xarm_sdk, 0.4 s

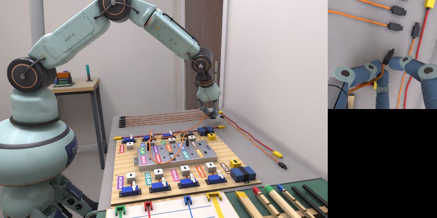R 644 -2 52, 29 24 -93, 92 -33 20, 8, tips 0 -8 147, 17 9 147, -8 5 147. Base. Camera 302 -831 367, 15 94 -31, 98 -17 -4
arm.set_servo_cartesian([644.0, -1.7, 51.9, 167.9, -18.8, 74.0])
arm.set_gripper_position(48)
arm.move_thumb(0.0, -8.1, 146.8)
arm.move_index(16.5, 9.5, 146.7)
arm.move_middle(-7.6, 4.8, 147.3)
base.move(0.0, 0.0, 0.0)

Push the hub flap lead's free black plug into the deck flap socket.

arm.set_servo_cartesian([644.0, -4.1, 50.3, 161.9, -28.3, 77.2])
arm.set_gripper_position(44)
arm.move_thumb(0.0, -6.8, 146.0)
arm.move_index(17.0, 9.3, 146.2)
arm.move_middle(-6.4, 4.2, 146.3)
base.move(0.1, 0.0, 0.0)
